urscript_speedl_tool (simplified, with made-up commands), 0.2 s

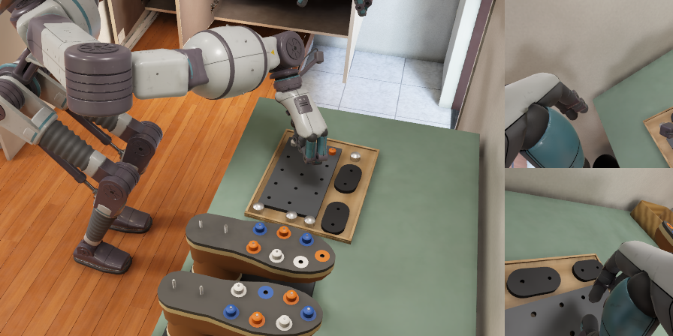R 128 967 1062, 1 100 0, 39 -1 -92, 9, tips 24 37 133, 26 79 135, 9 55 92. L 187 706 1304, 0 100 0, -97 0 26, 119, tips 22 14 152, 30 -130 154, 6 -130 154. Base. Camera 1052, 0 69 73, 100 0 0

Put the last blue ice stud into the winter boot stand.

right: speedl(in_tool([0.071, -0.133, 0.094, -0.02, -0.01, -0.14]), a=5)
right: rq_move(236)
right: set_thumb([0.000, 0.000, 0.000])
right: set_index([0.000, 0.000, 0.000])
right: set_middle([0.000, 0.000, 0.000])
left: speedl(in_tool([0.000, 0.000, 0.000, 0.00, 0.00, 0.00]), a=5)
left: rq_move(0)
left: set_thumb([0.000, 0.000, 0.000])
left: set_index([0.000, 0.000, 0.000])
left: set_middle([0.000, 0.000, 0.000])
set_base([0.000, 0.000, 0.00])
